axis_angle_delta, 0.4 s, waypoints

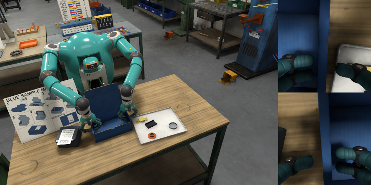R 567 -120 863, -10 4 -99, 0 100 4, 30, tips 0 -24 130, 12 23 130, -12 23 131. L 564 120 864, -11 -3 -99, 0 100 -3, 29, tips 0 23 130, 12 -23 131, -12 -23 131. Base. Camera 1459 -91 1739, -76 26 -59, 37 93 -7

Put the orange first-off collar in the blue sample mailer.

right position: 0.2 -3.5 14.3; rotation: 0.65 -0.75 -0.15 3.3; gripper: 3.0; thumb: 0.0 0.0 0.0; index: 0.0 0.0 0.0; middle: 0.0 0.0 0.0
left position: 0.2 3.7 14.3; rotation: -0.72 -0.70 0.02 3.1; gripper: 2.9; thumb: 0.0 0.0 0.0; index: 0.0 0.0 0.0; middle: 0.0 0.0 0.0
base: 0.0 0.0 0.0
